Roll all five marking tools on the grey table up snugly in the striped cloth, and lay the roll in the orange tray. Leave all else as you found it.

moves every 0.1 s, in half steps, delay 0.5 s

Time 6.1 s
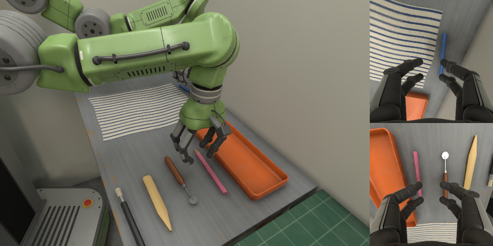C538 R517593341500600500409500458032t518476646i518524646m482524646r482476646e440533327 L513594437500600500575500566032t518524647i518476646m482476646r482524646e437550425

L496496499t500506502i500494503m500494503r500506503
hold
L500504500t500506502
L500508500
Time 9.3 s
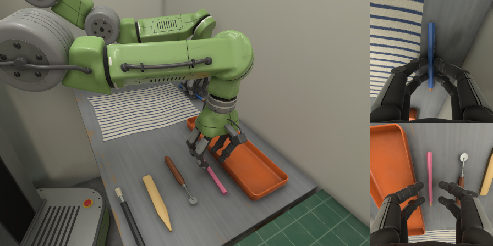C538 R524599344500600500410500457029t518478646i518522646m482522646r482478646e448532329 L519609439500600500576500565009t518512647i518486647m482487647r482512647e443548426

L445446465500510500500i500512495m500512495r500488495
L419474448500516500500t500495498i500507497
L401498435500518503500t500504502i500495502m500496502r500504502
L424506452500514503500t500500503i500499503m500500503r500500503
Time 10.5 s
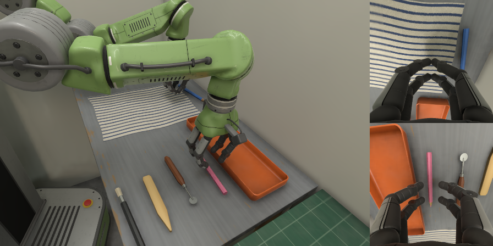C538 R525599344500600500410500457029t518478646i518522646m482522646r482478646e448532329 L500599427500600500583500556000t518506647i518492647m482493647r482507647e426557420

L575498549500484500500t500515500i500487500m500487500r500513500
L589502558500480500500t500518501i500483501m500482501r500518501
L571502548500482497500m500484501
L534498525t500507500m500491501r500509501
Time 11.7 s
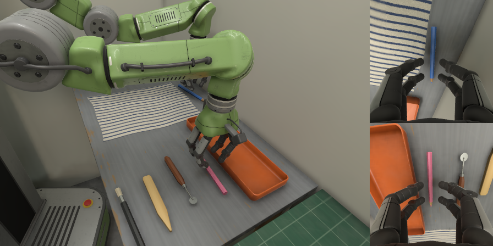C538 R524598344500600500410500457029t518478646i518522646m482522646r482478646e448532329 L518599439501600500575500567030t518523647i518477647m482477647r482523647e442548426

L499534501i500504500m500504500r500496500
L497518500t500495500i500505500m500505500r500495500
L499504499t500495500i500505500m500505500r500495500
Lt500495500i500505500m500505500r500495500
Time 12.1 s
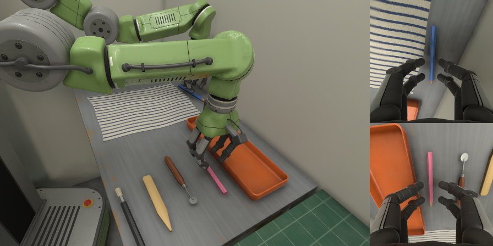C538 R525599344500600500410500457029t518478646i518522646m482522646r482478646e448532329 L518603439500600500575500567024t518520646i518480646m482480646r482520646e442548426

Lt500495500i500505500m500505500r500495500
Lt500501500i500505500m500505500r500495500
Lt500498499i500504499m500504499r500496499
Lt500494497i500509496m500509496r500492496
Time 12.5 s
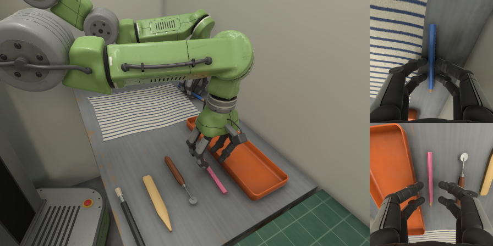C538 R525599344500600500410500457029t518478646i518522646m482522646r482478646e448532329 L518609440500600500575500566015t518515646i518484646m482484647r482516647e442549427

Lt500489496i500512494m500513494r500487494
Li500512494m500513494r500487494
Lt500491496
hold
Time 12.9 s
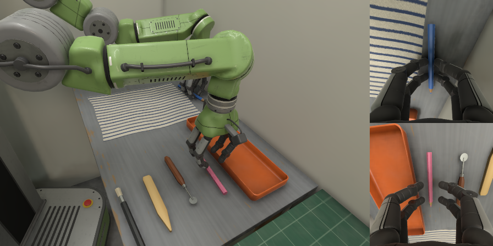C538 R524599344500600500410500457029t518478646i518522646m482522646r482478646e448532329 L518609440500600500575500566010t518513647i518487647m482487647r482513647e442549426

hold
L496492499
L496480499
L497458500
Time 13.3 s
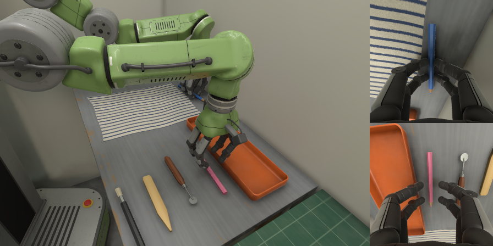C538 R525599344500600500410500457029t518478646i518522646m482522646r482478646e448532329 L518609440500600500575500566007t518511646i518488646m482488646r482512646e442549426

L493444496
L472448480500504500500
L445464462500510500500
L419486448501516501500
L407500438500518503500
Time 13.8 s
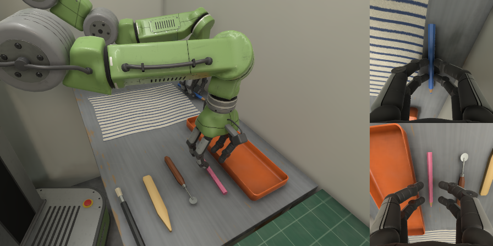C538 R525599344500600500410500457029t518478646i518522646m482522646r482478646e448532329 L518607440500600500575500566007t518511646i518488646m482488646r482512646e441549426

L401508435500520503500
L404510435499520501500
L402510434499520501500
L408510439500518503500
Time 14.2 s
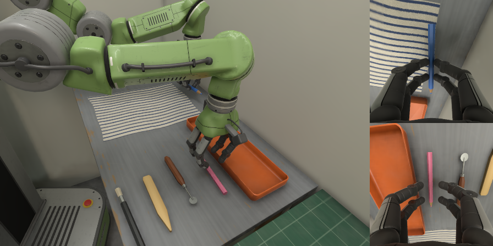C538 R525599344500600500410500457029t518478646i518522646m482522646r482478646e448532329 L511598435501600500578499563007t518511646i518488646m482488646r482512646e437551425

L439506462500512503500
L476504484
hold
hold
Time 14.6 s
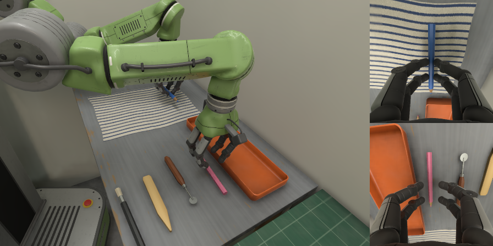C538 R524599344500600500410500457029t518478646i518522646m482522646r482478646e448532329 L491599422501600500586499551007t518511646i518488646m482488646r482512646e419560419

hold
hold
R493520499506500489500t500501500i500499500m500499500r500501500 L497520497
R490540499513500479500t500504499i500495499m500495499r500505499 L500538497500502500500t500494497i500509497m500509496r500490496
